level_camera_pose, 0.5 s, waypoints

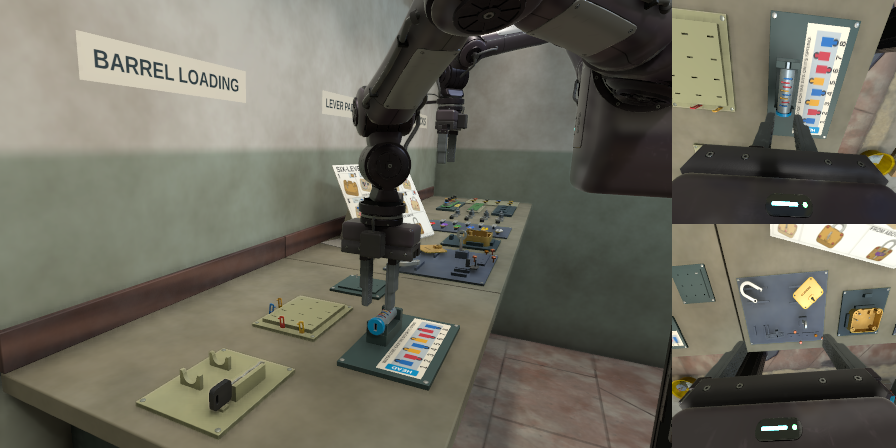R 293 38 1158, 0 100 0, 43 0 90, 110. L 72 240 639, 0 100 0, 90 0 -44, 27. Base. Camera 325, 0 19 98, 100 -3 0
R573510540500600500543500590110 L518560410500600500590500456027 B500500500

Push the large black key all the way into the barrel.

R573510539500600500543500590110 L483561380500600500590500455027
